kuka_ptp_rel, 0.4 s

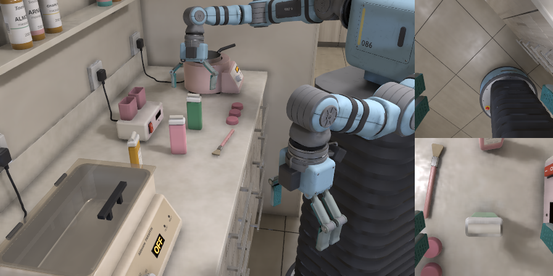R joints 7 75 86 89 -84 -49, 363 -485 155, 22 23 -95, 71 -70 -1, 120. L joints 67 0 46 0 -113 0, 552 212 176, 0 0 -100, 0 -100 0, 120. Torso joints 421. Camera 985 604 681, -46 -74 -50, -84 54 -3

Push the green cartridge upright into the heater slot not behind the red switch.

R: PTP_REL {A1 -1.73, A2 0.30, A3 -0.53, A4 1.25, A5 2.36, A6 -1.05}
L: PTP_REL {A1 0.08, A2 -0.04, A3 -0.19, A4 -0.03, A5 0.10, A6 0.01}
